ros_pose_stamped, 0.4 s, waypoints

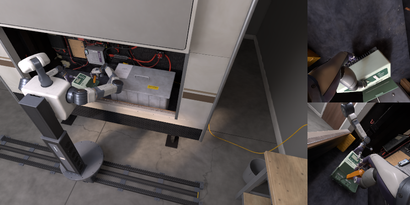R 588 -9 226, 5 31 -95, -10 95 31, 17, tips 15 30 124, 24 60 125, 5 64 125, -10 43 56, -22 42 51. L 614 237 98, 13 -95 -29, -2 -29 96, 66, tips 15 -7 124, 21 -88 126, 4 -88 125, -12 -88 122, -27 -96 106. Base. Camera -727 -955 1536, 65 16 -74, 26 -97 2
right_pose: {position: {x: 0.5877, y: -0.0091, z: 0.2258}, orientation: {x: -0.046, y: 0.986, z: 0.157, w: 0.032}}
right_gripper: {position: 0.0169}
right_thumb: {thumb_x: 0.0155, thumb_y: 0.0299, thumb_z: 0.1237}
right_index: {index_x: 0.0237, index_y: 0.0599, index_z: 0.1251}
right_middle: {middle_x: 0.0055, middle_y: 0.0635, middle_z: 0.1246}
right_ring: {ring_x: -0.0101, ring_y: 0.0434, ring_z: 0.0558}
right_little: {little_x: -0.0216, little_y: 0.0417, little_z: 0.0506}
left_pose: {position: {x: 0.6135, y: 0.2371, z: 0.0983}, orientation: {x: 0.801, y: 0.031, z: 0.056, w: 0.595}}
left_gripper: {position: 0.0658}
left_thumb: {thumb_x: 0.0152, thumb_y: -0.0073, thumb_z: 0.1243}
left_index: {index_x: 0.0211, index_y: -0.0880, index_z: 0.1255}
left_middle: {middle_x: 0.0044, middle_y: -0.0883, middle_z: 0.1253}
left_ring: {ring_x: -0.0124, ring_y: -0.0883, ring_z: 0.1219}
left_little: {little_x: -0.0269, little_y: -0.0961, little_z: 0.1064}
base: {forward: 0.0000, left: 0.0000, turn_left: 0.000}

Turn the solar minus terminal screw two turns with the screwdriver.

right_pose: {position: {x: 0.5865, y: -0.0121, z: 0.2377}, orientation: {x: -0.281, y: 0.945, z: 0.155, w: 0.063}}
right_gripper: {position: 0.0021}
right_thumb: {thumb_x: 0.0165, thumb_y: 0.0539, thumb_z: 0.1147}
right_index: {index_x: 0.0218, index_y: 0.0498, index_z: 0.1217}
right_middle: {middle_x: 0.0054, middle_y: 0.0483, middle_z: 0.1176}
right_ring: {ring_x: -0.0102, ring_y: 0.0437, ring_z: 0.0556}
right_little: {little_x: -0.0212, little_y: 0.0417, little_z: 0.0506}
left_pose: {position: {x: 0.6134, y: 0.2368, z: 0.1000}, orientation: {x: 0.801, y: 0.032, z: 0.056, w: 0.595}}
left_gripper: {position: 0.0511}
left_thumb: {thumb_x: 0.0144, thumb_y: -0.0473, thumb_z: 0.1155}
left_index: {index_x: 0.0209, index_y: -0.0632, index_z: 0.1234}
left_middle: {middle_x: 0.0050, middle_y: -0.0745, middle_z: 0.1234}
left_ring: {ring_x: -0.0124, ring_y: -0.0833, ring_z: 0.1217}
left_little: {little_x: -0.0269, little_y: -0.0944, little_z: 0.1073}
